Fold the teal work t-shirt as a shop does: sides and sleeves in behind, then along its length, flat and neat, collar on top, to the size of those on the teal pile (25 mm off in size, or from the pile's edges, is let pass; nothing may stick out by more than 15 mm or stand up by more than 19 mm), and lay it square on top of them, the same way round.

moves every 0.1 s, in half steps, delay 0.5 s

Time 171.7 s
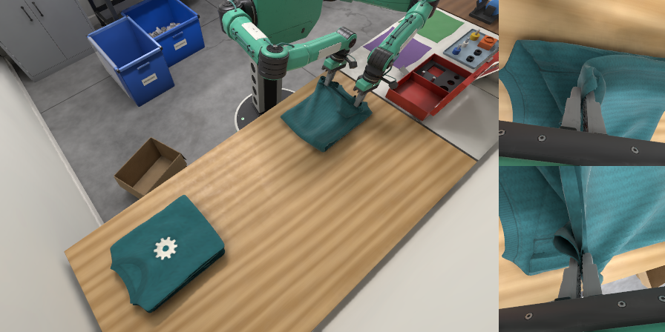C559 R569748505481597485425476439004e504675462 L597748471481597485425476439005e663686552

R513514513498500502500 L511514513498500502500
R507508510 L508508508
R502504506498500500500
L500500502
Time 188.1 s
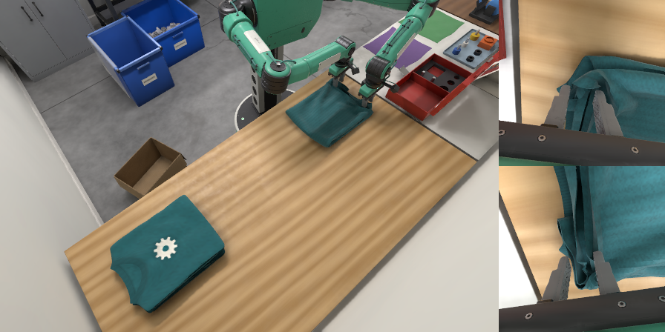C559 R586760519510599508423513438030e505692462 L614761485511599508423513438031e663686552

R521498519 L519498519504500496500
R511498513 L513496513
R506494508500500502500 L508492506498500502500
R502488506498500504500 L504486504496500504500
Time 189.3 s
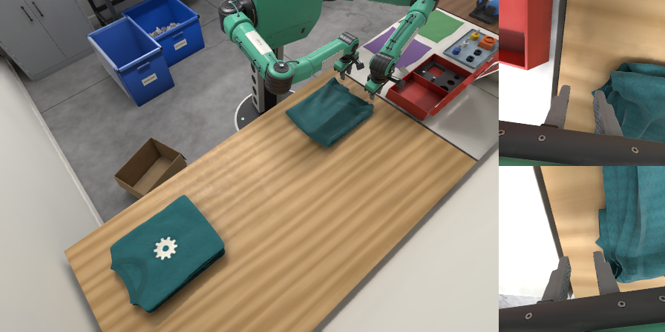C559 R595756527519597516425525439030e510694464 L623756492519597515425525439031e666682557

L498488500
hold
hold
hold
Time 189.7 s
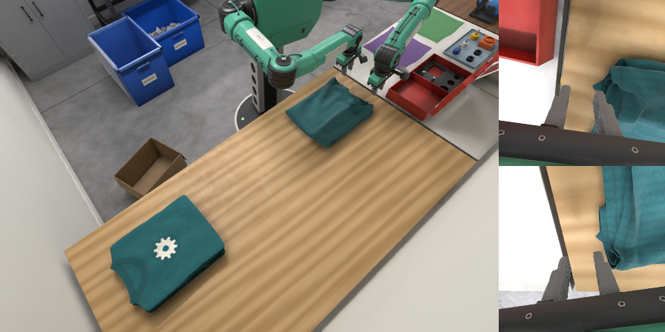C559 R595749526515598512424519438030e512688465 L623749492515598512424519438031e667679560

B500500497
B500500489
B500500477
B500500464
B500500453
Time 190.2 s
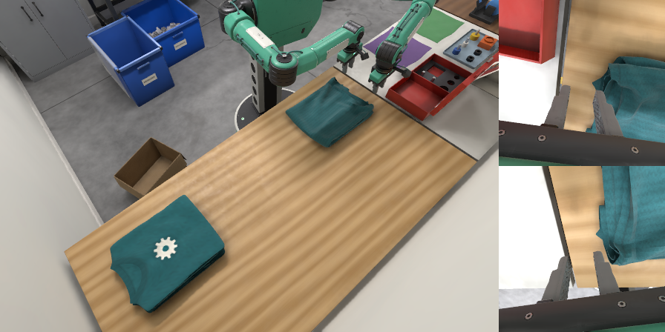C559 R595746527514598511424518438030e513686466 L623747492514598511424518438031e668678561

B500500443
B500500435
B500500429
B500499426
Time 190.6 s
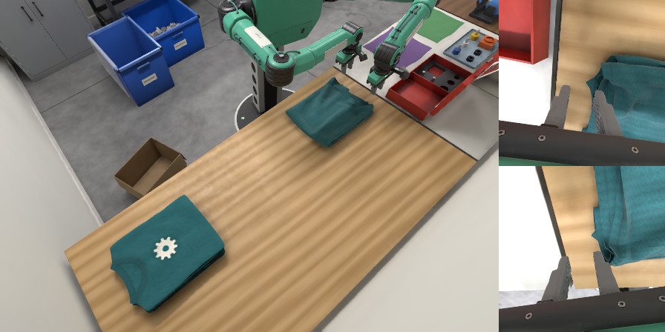C559 R593746524515598511422518440030e508686466 L620747489514598510422517441031e666678556

B499499423
L498498502500500500500 B499500423
L498496504 B500500425
B500500429
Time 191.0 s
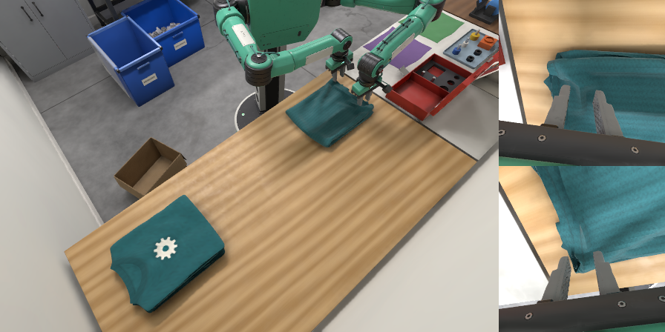C559 R580746512516598508413518454030e487686468 L601747473516598508413518454031e658678531

B500500436
R498498502 B500500443
B500500453
B500500465
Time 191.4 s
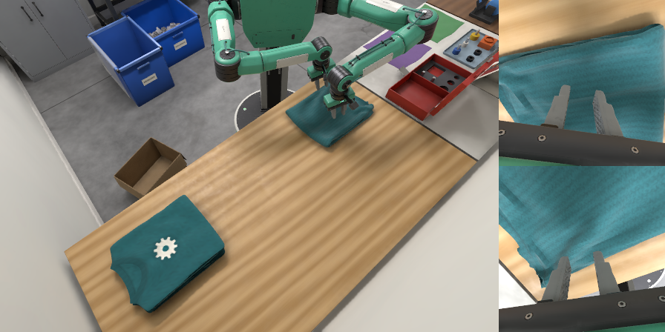C559 R559746499518598504405518475030e459686478 L570747456517598504405518475031e640678500

B500500477
B500500489
hold
hold
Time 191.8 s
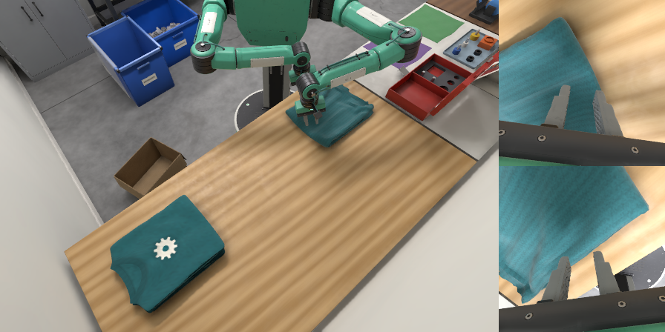C559 R540746492518598501402518494030e438686490 L542747448518598501402518494031e619678477

hold
hold
R498498500500496500504 L504498498500496500503
R496498496500492500500 L510498493500492500500
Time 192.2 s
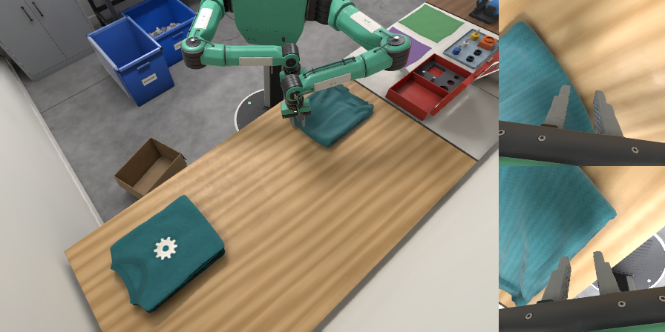C559 R532746490518598499402518502030e430686497 L531747446518598500402518502031e610678470

R497498490500486500500 L519498487500486500500
R495498486500482500500 L523498483500482500500
R493500484500478500500 L527498480500478500500
R491500481500474500500 L531498480500474498500
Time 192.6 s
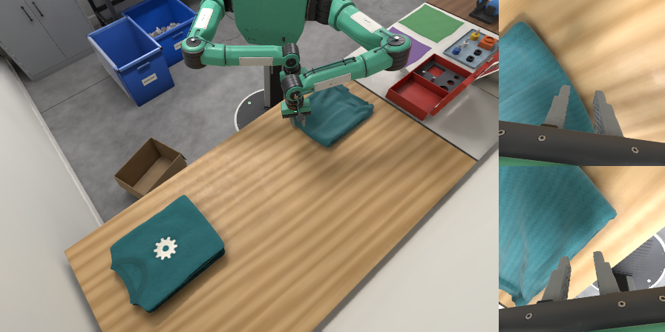C559 R532746490518598499402518502030e430686497 L531747446517598500402517502031e610678470

R491500481500474498500 L531500482500474498500
R491500481500474498500 L531502484500474500500
R491502481500474500500 L531502488502474500500
R491502481502474500500 L529502490502474500500
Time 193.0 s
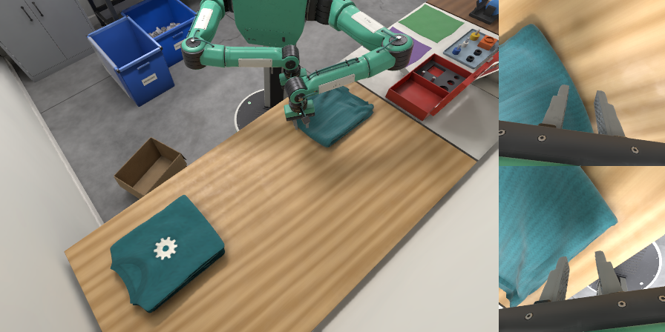C559 R531746488518598501402518492034e430687497 L535747443517598501402517492034e612678471

R491504481502474500500 L529502492500472498500e512500507
R489504481500474500500 L526504494500472498500e512500507
R489506481500474500500 L524504495500474500500e512504507
R489508481500474500500 L524506497500476500500e512508507
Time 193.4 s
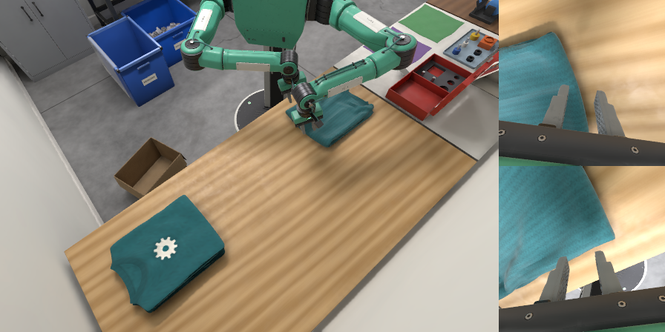C559 R530747483518598505405519474034e429689497 L542747438517598505405518474034e616680473

R491516483498478500500 L522516501500478498500e512508507
R491526485498482500500 L518526503498482498500
R493530490498486498500 L512530503498486498500
R494528494498492498500 L508528504498492500500
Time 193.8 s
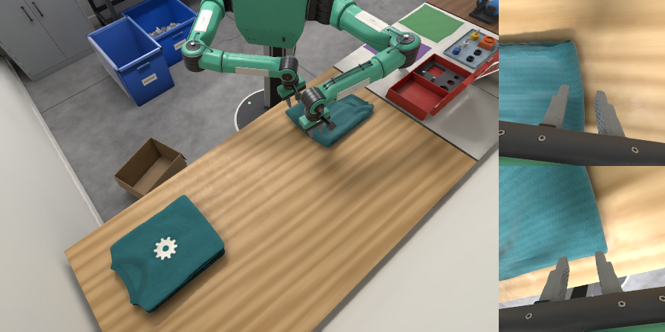C559 R528748478516598510412519456034e429690497 L548749436516598510413519455034e620680475

R496516498498496500500 L504516504500496500500
hold
R500498504
L498496502
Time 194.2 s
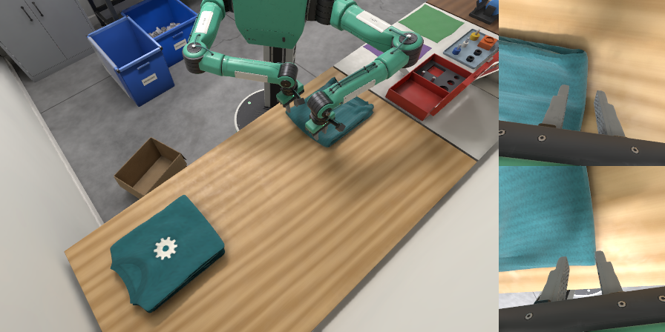C559 R526752474515598512421519441034e430693497 L553752436515598512421519441034e623682477

hold
hold
hold
L498496502
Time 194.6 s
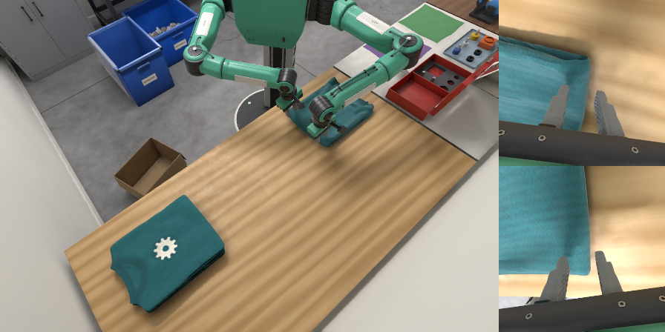C559 R526756473515598512424519438034e430695497 L555757436515598513424519438034e624683477

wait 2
L498498502
hold
R498500502 L498500502
R500502502 L500502504
R500506502 L500506504
R500510504 L500510502498500500500
R500514504 L500514502
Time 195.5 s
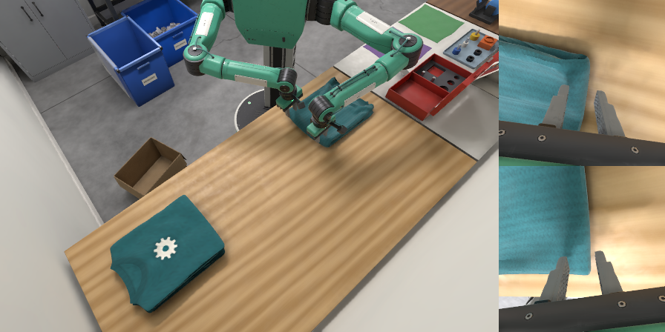C559 R526756473515598512424519438034e430695497 L554756436515598513424519438034e624683477

R500516502 L500518504
R500518502 L500518504
R500518504 L500520502
R500518504 L500518502
